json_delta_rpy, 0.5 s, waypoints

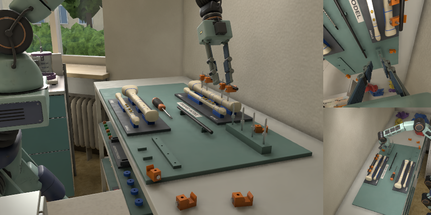R 623 -45 175, -3 -46 -89, 100 -4 -1, 34. Base. Camera 131 -843 357, 32 90 -29, 94 -34 0

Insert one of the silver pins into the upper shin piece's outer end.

{"arm": {"position": {"x": 9.4, "y": -56.4, "z": -40.8}, "rotation": {"roll": 27.1, "pitch": -1.6, "yaw": -0.4}}, "base": {"forward": -0.1, "left": 0.2, "turn_left": 0.0}}
